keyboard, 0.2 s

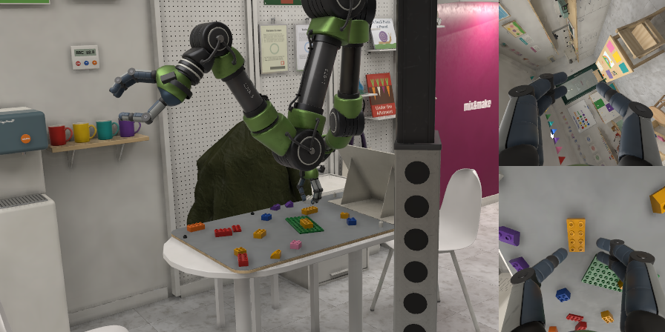R 222 615 2268, 0 100 -2, 64 -1 -77, 43, tips 0 -30 145, 12 29 146, -12 29 147. L -277 100 1214, -96 29 -2, 27 84 -47, 43, tips 0 30 145, 12 -29 146, -12 -29 146. Base. Camera 1422, -1 20 98, 100 4 0

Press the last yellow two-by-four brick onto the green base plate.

R> d1 f1 w3 e1 x1
